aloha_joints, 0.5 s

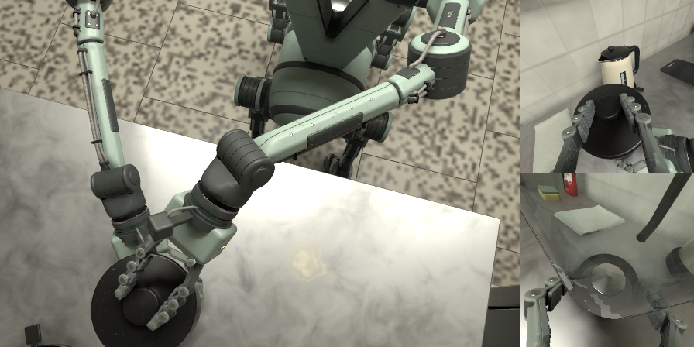R joints -62 144 52 74 138 -22 -23, 812 -151 920, 68 50 -54, 59 -81 0, 101. L joints 123 -5 -106 41 -79 47 -152, 806 -147 1139, 79 -37 -49, -42 -91 0, 49. Torso joints 227. Camera 783 10 1832, -26 -7 -96, -27 96 0
[2.147, -0.084, -1.847, 0.719, -1.382, 0.822, -2.660, 0.42, -1.076, 2.506, 0.904, 1.298, 2.401, -0.385, -0.400, 0.87, 0.227]

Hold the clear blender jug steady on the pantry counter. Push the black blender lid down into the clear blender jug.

[2.144, -0.091, -1.840, 0.701, -1.372, 0.838, -2.678, 0.62, -1.076, 2.506, 0.903, 1.299, 2.401, -0.384, -0.400, 1.00, 0.228]
